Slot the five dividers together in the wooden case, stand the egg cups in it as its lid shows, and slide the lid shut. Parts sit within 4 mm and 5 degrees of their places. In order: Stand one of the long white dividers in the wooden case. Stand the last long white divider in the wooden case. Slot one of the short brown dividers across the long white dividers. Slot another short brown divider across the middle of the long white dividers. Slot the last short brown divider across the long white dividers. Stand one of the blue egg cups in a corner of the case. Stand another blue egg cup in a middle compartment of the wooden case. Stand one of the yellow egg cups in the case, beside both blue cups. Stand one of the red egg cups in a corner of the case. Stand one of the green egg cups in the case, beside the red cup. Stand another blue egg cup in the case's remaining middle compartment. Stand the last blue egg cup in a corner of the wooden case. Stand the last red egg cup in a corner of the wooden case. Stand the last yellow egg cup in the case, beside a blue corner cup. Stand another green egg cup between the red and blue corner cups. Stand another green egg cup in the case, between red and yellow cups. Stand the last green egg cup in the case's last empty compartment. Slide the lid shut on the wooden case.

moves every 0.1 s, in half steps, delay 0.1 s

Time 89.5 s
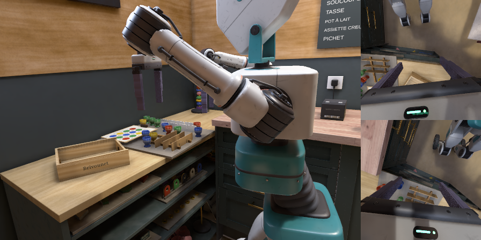C514 R533559547500600500464500407128e604511562 L473534460500600500465500406128e484479387

hold
B500500497
B500500491
B500500482
B500500473
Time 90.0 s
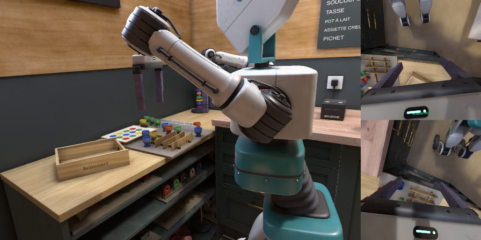C514 R536559548500600500463500407128e606511562 L473534462500600500463500407128e484479388

R501500502 L501500502 B500500464
B500500456
R503500500 L501500502 B500500448
B500500441
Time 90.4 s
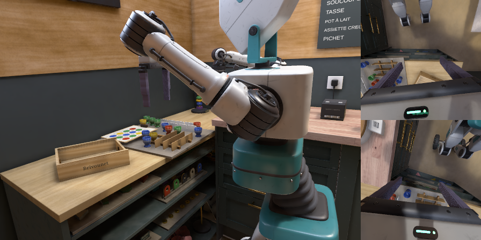C514 R551559552500600500452500412128e620511558 L479534475500600500452500412128e480479399

L501500502 B500500436
B500500431
B500500427
B500500424
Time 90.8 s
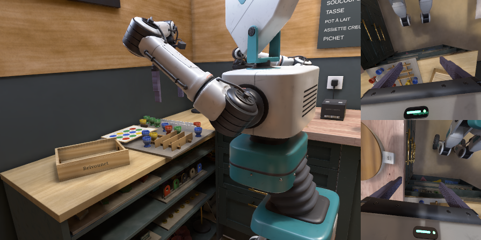C514 R577559555500600500435500424128e645511547 L491534494500600500435500424128e477479419

B500500422
B500500421
B500500422
B500500423
